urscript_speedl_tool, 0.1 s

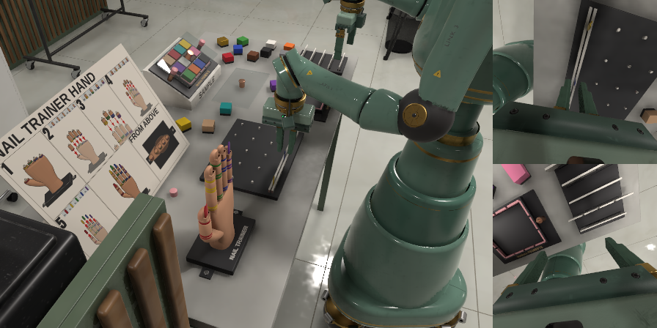R 311 586 1208, 0 100 0, 49 0 87, 110. L 101 638 778, 0 100 0, -94 0 33, 16. Base. Camera 693, 1 67 75, 100 -1 0

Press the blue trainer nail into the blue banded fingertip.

speedl(in_tool([0.000, 0.000, 0.000, 0.00, 0.00, 0.00]), a=5) # right
rq_move(0) # right
speedl(in_tool([-0.002, 0.005, 0.035, 0.00, 0.00, 0.00]), a=5) # left
rq_move(219) # left
set_base([0.000, 0.000, 0.00])
